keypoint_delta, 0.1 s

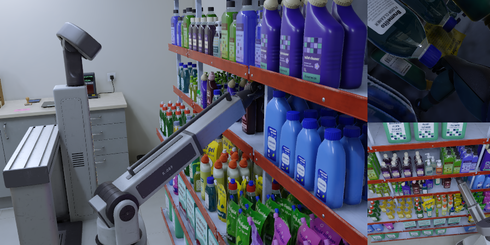R 503 322 1538, 95 6 -30, 30 0 95, 88, tips 15 -4 122, 21 98 121, 4 99 123, -13 100 120, -28 98 101. Base. Camera 832, -1 27 96, 100 4 0

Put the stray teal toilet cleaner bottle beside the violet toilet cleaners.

R527503504505500503500501514t500500500i500500500m500500500r500500500l500500500 B500500500
